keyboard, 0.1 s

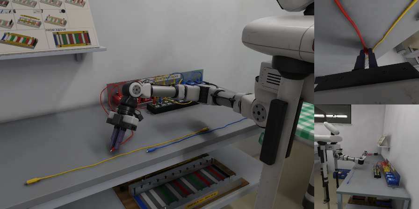R -159 482 818, -28 82 -49, 87 1 -49, 11. Base. Camera 511, 0 36 93, 100 0 0

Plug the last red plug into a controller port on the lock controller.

> a2 r17 w3 i2 q1 x11
